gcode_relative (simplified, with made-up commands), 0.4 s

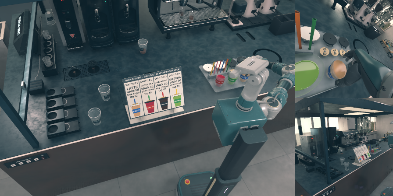R 673 -434 109, 1 0 -100, 90 -44 1, 79, tips 15 -1 124, 24 97 126, 6 90 126, -10 40 66, -21 39 60. Base. Camera -586 578 1438, 63 -10 -77, -15 -99 0

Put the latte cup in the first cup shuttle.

G91 G1 X0.4 Y-0.7 Z9.5 A0.0 B0.0 C0.0 S57.1
M100 (thumb) 0.6 13.5 -1.3
M100 (index) -0.3 -6.3 0.3
M100 (middle) 0.0 -8.2 -0.9
M100 (ring) 0.1 -0.1 -3.6
M100 (little) 0.8 0.9 -5.0
